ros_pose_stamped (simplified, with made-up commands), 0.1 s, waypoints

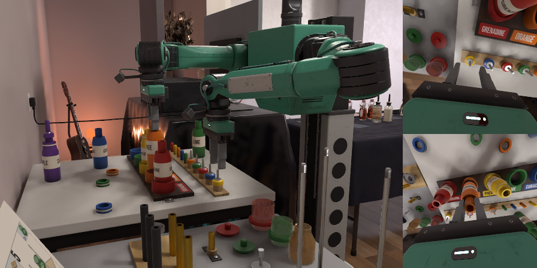R 601 126 182, 0 0 -100, 1 -100 0, 23. L 455 271 91, 0 0 -100, 0 -100 0, 48. Base. Camera 825 1175 368, -33 -92 -20, -94 34 -1
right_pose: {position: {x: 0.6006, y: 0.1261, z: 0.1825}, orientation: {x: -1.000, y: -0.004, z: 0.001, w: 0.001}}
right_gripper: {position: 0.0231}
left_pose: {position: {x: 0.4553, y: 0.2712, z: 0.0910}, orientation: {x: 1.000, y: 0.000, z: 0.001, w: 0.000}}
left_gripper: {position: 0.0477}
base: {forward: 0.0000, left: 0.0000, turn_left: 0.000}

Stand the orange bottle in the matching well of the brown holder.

right_pose: {position: {x: 0.6006, y: 0.1254, z: 0.1472}, orientation: {x: -1.000, y: -0.004, z: 0.001, w: 0.001}}
right_gripper: {position: 0.0000}
left_pose: {position: {x: 0.4547, y: 0.2709, z: 0.0481}, orientation: {x: 1.000, y: -0.005, z: 0.000, w: 0.000}}
base: {forward: -0.0002, left: 0.0000, turn_left: 0.000}
